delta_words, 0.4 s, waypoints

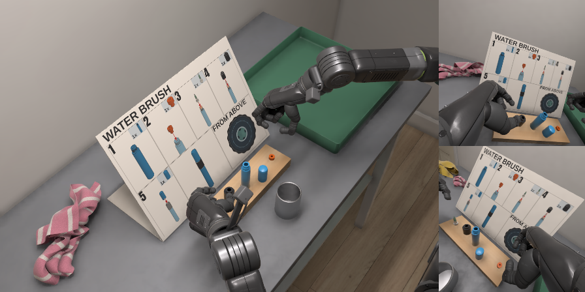R 112 883 789, -10 96 -24, -92 0 40, 15, tips 17 26 106, 17 68 107, 6 44 75, -10 40 66, -21 39 60. L -18 863 594, 33 58 75, 92 1 -40, 13, tips 15 -27 124, 15 -66 125, 6 -44 74, -10 -40 66, -21 -39 60. Camera 1008, -2 76 65, 100 2 0

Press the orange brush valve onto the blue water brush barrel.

R left 8 down 10 away 3 tipaway 0 open 1t500500500i500500500m500501500r500500500l500500500 L left 14 down 28 away 11 tipaway 0 open 1t500500500i500499500m500500500r500500500l500500500
